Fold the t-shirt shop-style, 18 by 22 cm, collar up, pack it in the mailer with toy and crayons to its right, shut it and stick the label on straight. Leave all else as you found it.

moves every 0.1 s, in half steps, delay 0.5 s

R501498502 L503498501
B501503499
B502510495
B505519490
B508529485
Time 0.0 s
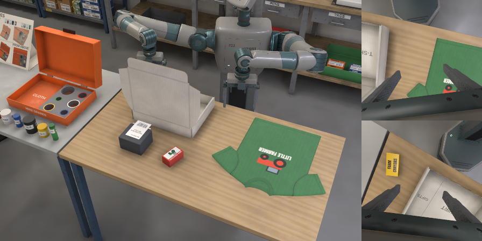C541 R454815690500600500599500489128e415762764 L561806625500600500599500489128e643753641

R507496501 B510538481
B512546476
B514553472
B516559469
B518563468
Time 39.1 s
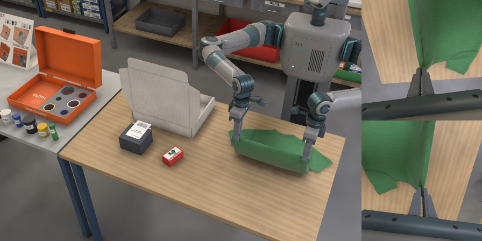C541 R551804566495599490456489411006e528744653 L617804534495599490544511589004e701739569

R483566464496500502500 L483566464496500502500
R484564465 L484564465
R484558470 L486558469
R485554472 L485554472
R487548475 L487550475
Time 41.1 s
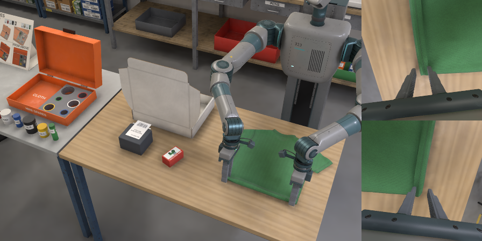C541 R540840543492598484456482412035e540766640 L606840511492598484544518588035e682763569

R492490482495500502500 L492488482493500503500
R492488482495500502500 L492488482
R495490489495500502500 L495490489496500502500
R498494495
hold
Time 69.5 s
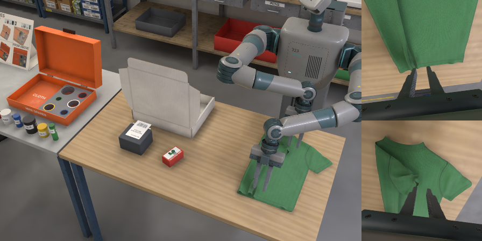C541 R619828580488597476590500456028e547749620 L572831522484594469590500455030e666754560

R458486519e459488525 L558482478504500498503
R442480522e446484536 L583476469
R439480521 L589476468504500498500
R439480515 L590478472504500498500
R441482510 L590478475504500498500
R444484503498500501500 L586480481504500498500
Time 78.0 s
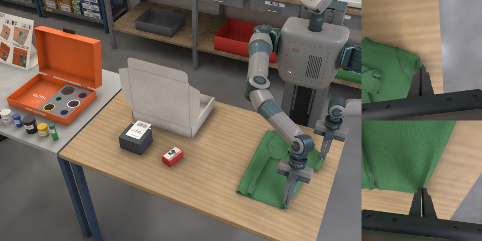C541 R598839509484594469590500455004e575766608 L649834567495599490589500455002e734749557

R485488511 L447468529496500502500
R485490511 L443472530496500502500
R483490510 L442474531496500502500
R483492510 L440480532496500502500
R485492511 L440486532496500502500
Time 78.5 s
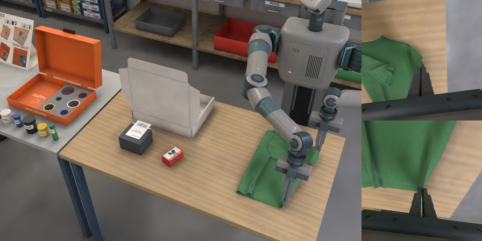C541 R597836510484594469590500455004e572764608 L642825571494599488590500455002e726743556

R483494512 L440492532496500502500
R483496512 L438496533497500503500
R483498510 L438500533495500504500e427494503
R485498511 L440504532e426496505
R484500509 L442510531496500502500
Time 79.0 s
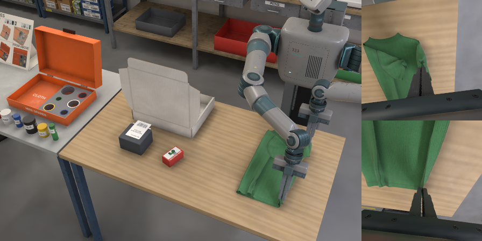C541 R594834511484594469590500455004e569763609 L631820577493599486589500455002e713738556

R485502511 L443514530496500502500
R484504509 L447520529496500502500
R487504510 L449522528
R486504508 L454526525497500503500
R489506509 L458530524495500504500
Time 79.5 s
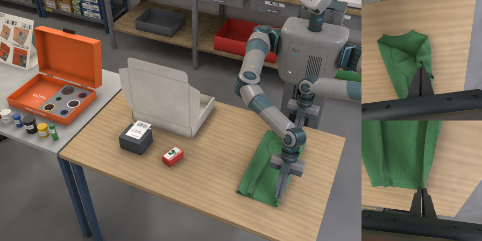C541 R591834513484594469590500455004e565762610 L619819583491598483590500456002e698736556

R490508507 L463534521
R492510506 L467536519495500502500
R494510505 L474540514
R496510506 L477542513496500502500
R496510506 L484542509496500502500e474528501
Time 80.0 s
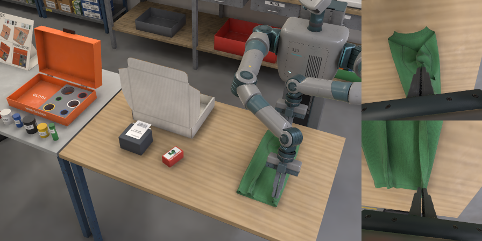C541 R588835514484594469590500455004e562762612 L608823588491598481590500456002e684738557

R497508503 L489540509e478524501
R499506503 L494530505496500502500
L497516503
hold
hold
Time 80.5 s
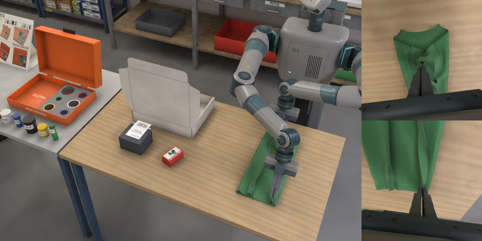C541 R586837515484594470590500455004e560763612 L602831591489597478590500456002e675743558

hold
hold
R497498503500500500510 L497498503500500500510
R494498505500500500512 L495500504500500500514
R490498507 L491500504
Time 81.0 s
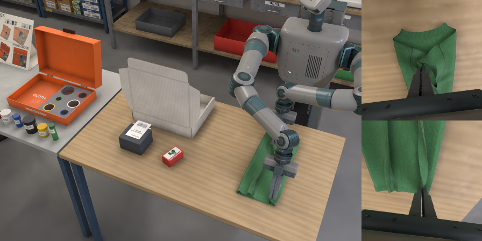C541 R586839515485594470590500455004e560764612 L600837592488596477590500456002e672746559

R488498508500500500508 L489500505500500500508
R488498508 L487500506
R489498509 L487500506
R487498510 L485500507
R485498511 L482500508
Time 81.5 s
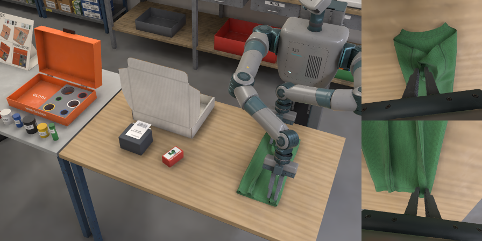C541 R585839515484594470590500455016e559764612 L600837592488597477590500456016e672746559

R483498510 L478500510
R481498511 L476500511
R479498512 L474498510
R478498514 L474498510
R478498514 L474498510
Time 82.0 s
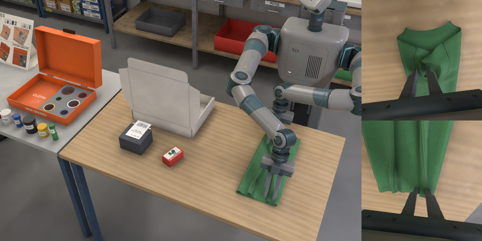C541 R583839517484594470590500455024e557764613 L597837593488597477590500456024e669746560

R478498514 L478498510
R477498513 L484498507
R480498514 L487498506
R480492514 L494490505
R481484515500500500504 L499480503500500500504
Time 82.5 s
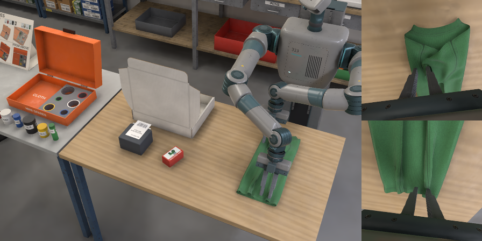C541 R579839519485594470590500455024e553763615 L592837594488597477590500456024e665747561

R481470515 L503462503
R482458519 L507446501
R482446519 L509432500
R484442518 L511428499
R489456514 L509446500
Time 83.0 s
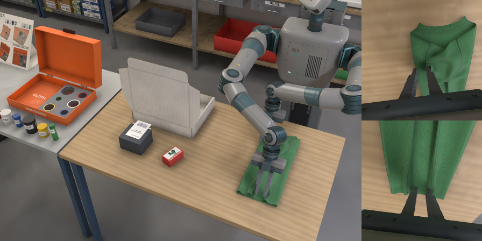C541 R574839521484594470590500455025e548763617 L589837595488597477590500456027e662747563

L507468501
hold
hold
hold
hold
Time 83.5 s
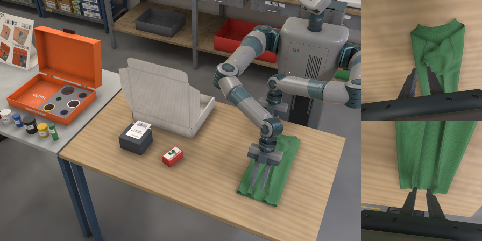C541 R570830524485594469590500455028e543758620 L590826595488597477590500456028e664741563

R494490529500510496503 L526496499503490503503
R485484558499522489505 L549494497509478505505e553500480
R477478579501530484500 L571494496512470508500e574500475
R478478587502534481500 L575492496512466508500
R481478588502534481500 L573494497514466507500
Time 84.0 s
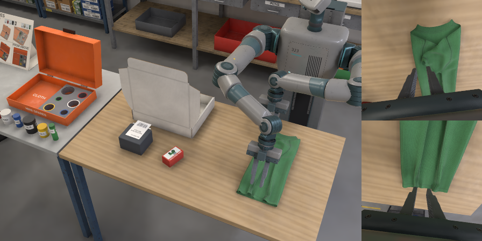C541 R570828525485594470590500455028e542756621 L591823595488597477590500456028e665738563

R485482588502534481503 L571494496514464507503
R488484589503534483500 L567496498514464507500
R492486587503536483500e448490550 L564498500514464507500
R500488586504536480500 L558498502514466507500
R508490584504534480504 L553498505515466509503
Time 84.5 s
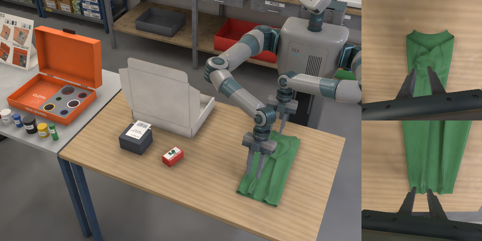C541 R566825536488595472581493442033e533754627 L601822594488597481595506471033e675738560

R515492581504534480500 L545500508515466509500
R523494580503534483500 L539500509514464507500
R529496577505536482500 L533500509513462505500
R533500577508538483500 L527500512515462504500
R538502577510540482500 L526502513516460501500
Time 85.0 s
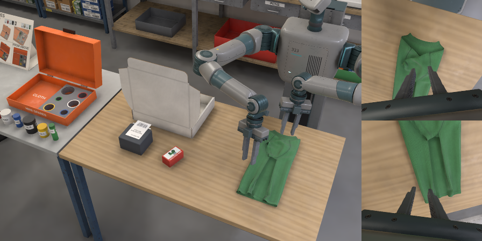C541 R564822553493597475563485424040e521752639 L614822594487598487599513496039e690740556

R540502578510540482500 L523504512516460501500e530510497
R543504579510540482500 L523506512516460501500e528512498
R543506579510540482500 L521506512514460502500e530512497
R544508583512540483500e486504517 L520508515514460502500e530514497
R546508582510540484500e488504517 L519510513516460501500
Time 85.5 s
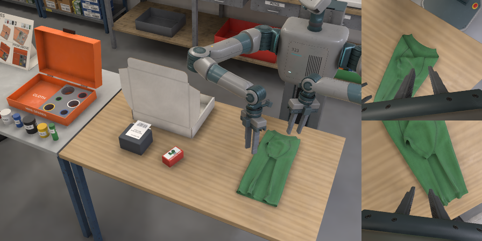C541 R569822569499598479540481410040e514752646 L621822595484599494596517523039e701743554

R548510581510540482500e485506520 L517512514516458501500
R549512583510540482500 L517514512516458501503
R550516585510540482500 L515516513516458501500
R552516586511540482500 L512516512514460502500
R556518584510540482500 L510516513514460502500
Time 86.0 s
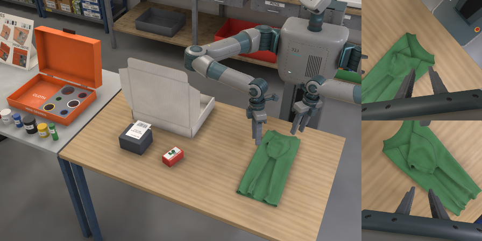C541 R577823583505599484514483402040e510754651 L625823597484599499587514548039e707745554

R558518583510540482500 L510518513514460502500
R561520584510540482500 L508518512517460503500
R560522583510538484500e496520502 L508518512516462501500
R545516561508528488500e498514501 L504514509512472501500
Re498508501
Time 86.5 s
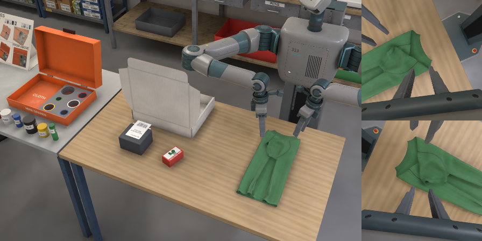C541 R588826601514598488481490402040e508755655 L628827600482598506567508574042e712749553

hold
hold
hold
hold
hold
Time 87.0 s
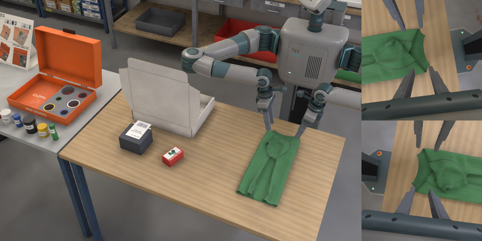C541 R598830615520597489458498409040e507760656 L630830602479597511547501588042e717754553

hold
hold
R500500500
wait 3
R499514498 L497514499
R499528494 L496528495500500500497
R499538494 L496538495
R499538494 L496538495
R498530496 L497532497
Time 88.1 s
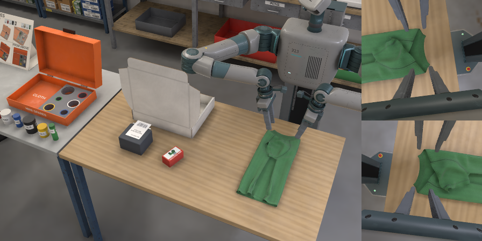C541 R599831617522597489455500410040e507760656 L629831602478597511545500589042e717755553

R500524500 L498526501
R501520502 L500520500
R501518502 L501516502
R501516502 L501514502
R501512502 L501512502
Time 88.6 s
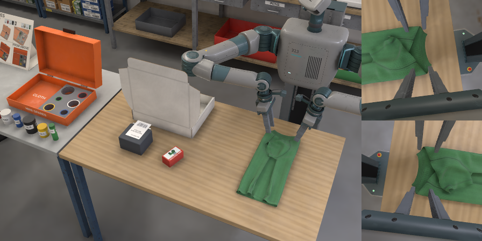C541 R599836615522597489456500410040e507764655 L629836601479597511545500589039e716759553

R501508502 L501510502
R501506502
hold
R500502500500500500492 L501504502500500500493
R497502499 L500504500
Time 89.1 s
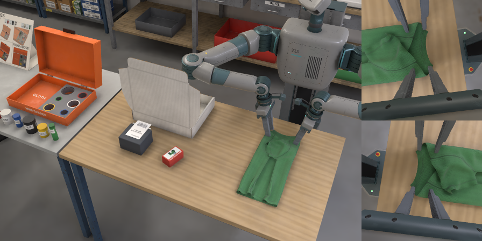C541 R599840615522597489456500410040e507768655 L628841601479597511545500589039e716762553

R497502499502500499495 L499502498500500500490
R498502496 L498502496
R498502496500500500493 L498502496500500500492
R498502495 L498502495
R498502495500500500495 L499502494502500499495
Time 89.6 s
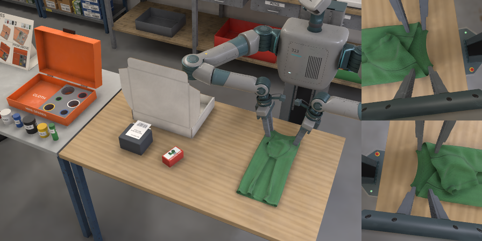C541 R599841615522597489456499410036e507768655 L628842601478597511545500589039e716763553

R497502493 L498502495
R497502493500500500493 L498504495500500500494
R497502493 L498504495
R495502494501500502497 L498504495500500500496
R495502494 L497502493
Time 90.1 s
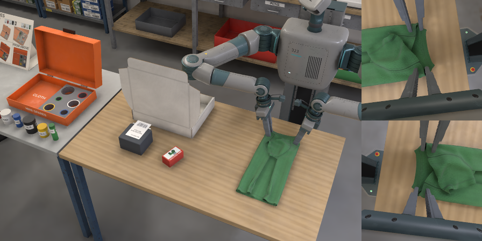C541 R598842614522597489456500410021e507769655 L628842600478597510545501589020e716763553

L498504495
R498502496 L499504494
R498502496500500500500
R499502498
hold
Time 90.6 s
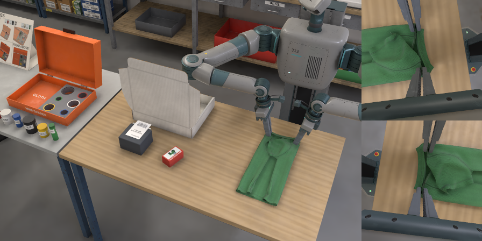C541 R598841613522597489456500410007e507769655 L627842598478597510545501589006e716763553

hold
hold
hold
hold
hold
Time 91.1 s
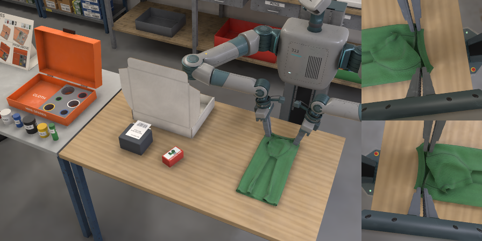C541 R597841612522597489456500410007e507768655 L627842597478597511545500589006e717764553

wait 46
R497482499e500482500 L500482500e500482500
R497460497 L499462498e501466502
R495444494 L498444495
R497438493498500501500 L496438491498500501495
R494440487 L494438487
R492442482 L492442482
R489446476498502501500 L487446477498498501500
R488446473e501464502 L485446472
